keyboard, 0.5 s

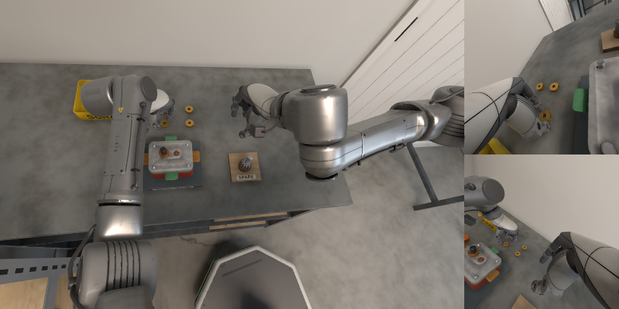R 85 462 287, -19 98 -3, -31 -3 95, 24, tips 14 22 134, 17 79 135, 7 47 80, -11 43 71. L -117 629 373, 0 100 0, -64 0 -77, 11, tips 15 -31 134, 17 -67 135, 7 -48 68, -11 -47 60. Base. Camera 1506, 14 91 40, 99 -15 0

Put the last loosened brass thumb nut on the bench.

R> a69 f57 s29 k3 e7 j7 z3 L> a1 r3 z5 thumb -1 9 2 index -1 -10 2
